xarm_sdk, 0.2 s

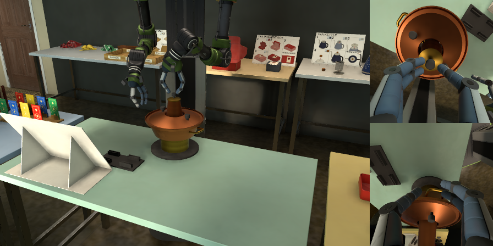R 320 -195 198, 14 21 -97, -94 34 -6, 38, tips 0 -28 145, 12 27 147, -12 27 147. L 420 -19 301, 2 2 -100, 6 -100 -2, 25, tips 0 21 146, 12 -21 147, -12 -22 147. Base. Camera 1799 143 736, -92 -7 -40, -8 100 -1
right.set_servo_cartesian([319.7, -194.9, 198.2, -176.6, 14.2, -109.0])
right.set_gripper_position(253)
right.move_thumb(0.0, -27.6, 145.1)
right.move_index(11.5, 26.6, 146.6)
right.move_middle(-11.5, 27.3, 146.6)
left.set_servo_cartesian([420.0, -18.9, 301.1, -178.7, -1.0, 3.4])
left.set_gripper_position(170)
left.move_thumb(0.0, 20.9, 145.9)
left.move_index(11.5, -20.8, 147.3)
left.move_middle(-11.5, -22.0, 146.8)
base.move(0.0, 0.0, 0.0)

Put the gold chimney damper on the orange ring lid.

right.set_servo_cartesian([319.8, -194.7, 198.2, -176.6, 14.2, -109.0])
right.move_thumb(0.0, -28.3, 145.4)
right.move_index(11.5, 27.0, 146.5)
right.move_middle(-11.5, 27.8, 146.2)
left.set_servo_cartesian([411.7, -13.3, 341.7, -178.7, -1.0, 3.4])
left.set_gripper_position(443)
left.move_thumb(0.0, 45.2, 145.9)
left.move_index(11.5, -44.1, 147.3)
left.move_middle(-11.5, -46.3, 146.8)
base.move(0.0, 0.1, 0.0)
